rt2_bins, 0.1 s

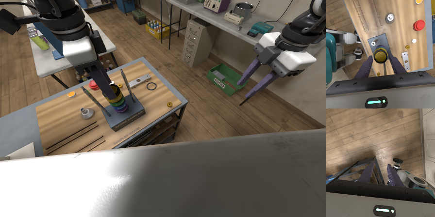R 378 -350 162, 0 0 -100, -100 -8 0, 50. L 393 148 205, -1 0 -100, 94 35 0, 61. Base. Head -6 60. Camera 136 -7 485, 49 -5 -87, -10 -99 0

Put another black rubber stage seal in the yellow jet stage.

0 128 128 128 128 128 128 155 128 128 128 128 128 128 134 128 128 128 128 128
